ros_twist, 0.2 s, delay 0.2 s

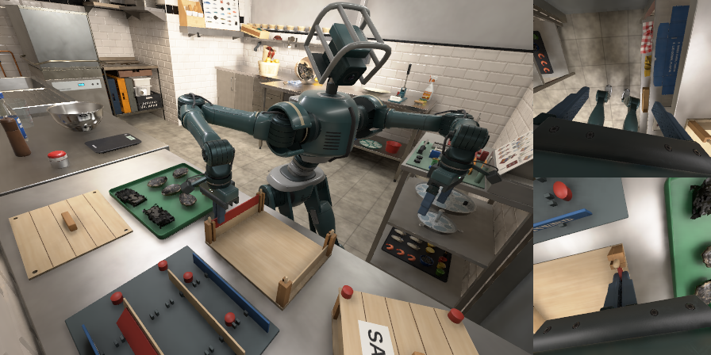R 134 -494 78, -1 0 -100, -97 -24 1, 3. L 463 36 153, 0 0 -100, 0 -100 0, 110. Base. Camera 636 -716 543, -69 52 -51, 56 82 8

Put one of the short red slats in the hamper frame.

right_twist: {linear: {x: 0.000, y: 0.000, z: 0.000}, angular: {x: 0.01, y: 0.00, z: 0.00}}
right_gripper: {position: 0.013}
left_twist: {linear: {x: 0.000, y: 0.000, z: 0.000}, angular: {x: 0.00, y: 0.00, z: 0.00}}
left_gripper: {position: 0.110}
cmd_vel: {linear: {x: 0.000, y: 0.000}, angular: {z: 0.00}}
